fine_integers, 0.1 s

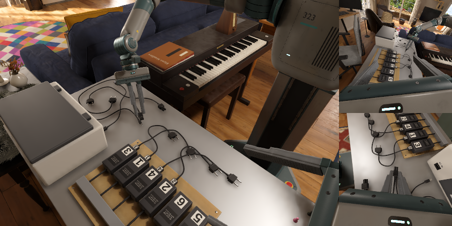R 531 -406 53, 25 53 -81, 91 -42 0, 18. L 695 65 309, -2 -88 -48, -93 -16 34, 128. Camera 913 102 647, -54 -49 -69, -70 71 4
53129,-40619,5338,-22827,-14582,-7408,1788,69508,6523,30933,17713,-12092,6989,12800

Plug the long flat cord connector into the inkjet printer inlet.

55434,-40773,5503,-24602,-12297,-7976,0,69513,6518,30947,17703,-12091,7005,12800
